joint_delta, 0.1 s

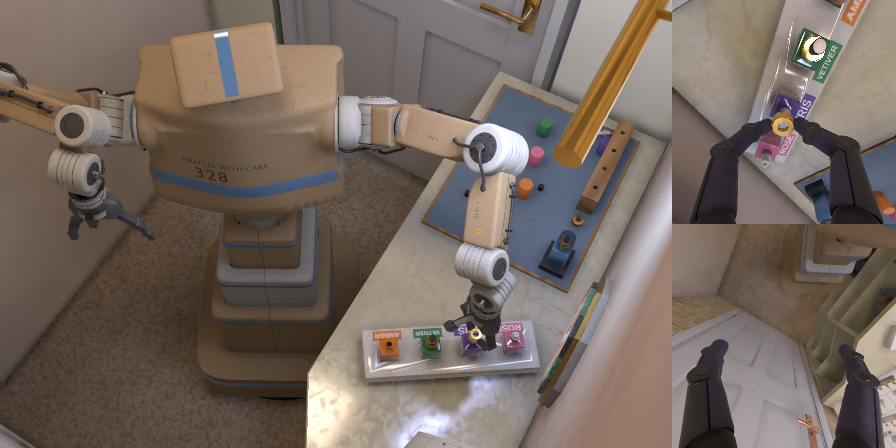R joints 158 28 -111 111 -84 59 75, 282 -226 1210, 0 0 -100, 0 100 0, 126, tips 0 -74 146, 0 74 147. L joints -41 133 17 93 -54 29 153, 383 492 969, 0 0 -100, -88 -47 0, 21, tips 0 18 146, 0 -20 146. Torso joints 507. Base. Camera 986 245 2571, -47 -3 -88, -2 100 -2

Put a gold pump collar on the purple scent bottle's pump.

Ri500500500 L490493500504508489502485t500492497i500513496 B500500500
